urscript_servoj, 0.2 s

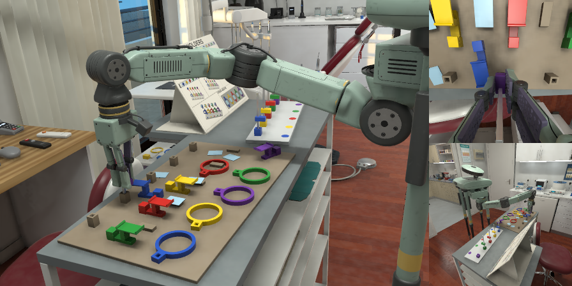R joints -12 107 -87 73 104 -97 68, 614 460 71, 2 0 -100, -31 95 0, 15. Torso joints 617. Base. Camera -137 894 468, 67 -64 -37, -71 -70 -7
servoj([-0.2111, 1.8620, -1.5190, 1.2756, 1.8214, -1.6979, 1.1933])
rq_move(223)
set_torso([0.617])
set_base([0.000, 0.000, 0.0000])

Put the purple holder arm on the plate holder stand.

servoj([-0.2175, 1.9111, -1.5096, 1.2394, 1.8613, -1.7299, 1.1737])
rq_move(236)
